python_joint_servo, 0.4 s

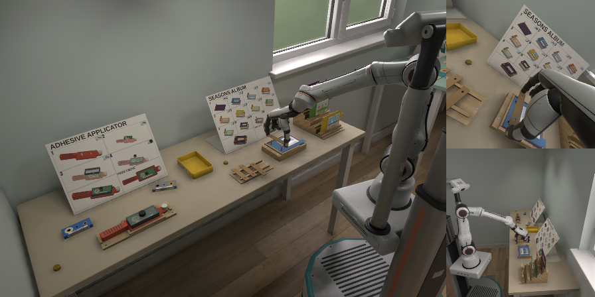R joints -37 -4 124 -36 30 34, 496 299 94, 2 1 -100, 95 30 2, 70, tips 21 4 177, 22 127 178, 9 64 89, -14 60 79, -31 60 72. Torso joints 378. Base. Camera -716 944 924, 80 -25 -54, -32 -95 -4
arm.servo_j([-0.652, -0.070, 2.163, -0.630, 0.532, 0.596])
arm.gripper.move(0.070)
arm.move_thumb(0.021, 0.004, 0.177)
arm.move_index(0.022, 0.127, 0.178)
arm.move_middle(0.009, 0.064, 0.089)
arm.move_ring(-0.014, 0.060, 0.079)
arm.move_little(-0.031, 0.060, 0.072)
torso.move(0.378)
base.move(0.000, 0.000, 0.000)

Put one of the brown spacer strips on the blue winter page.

arm.servo_j([-0.619, -0.073, 2.167, -0.608, 0.518, 0.555])
arm.gripper.move(0.055)
arm.move_thumb(0.022, 0.013, 0.177)
arm.move_index(0.022, 0.119, 0.178)
arm.move_little(-0.030, 0.060, 0.072)
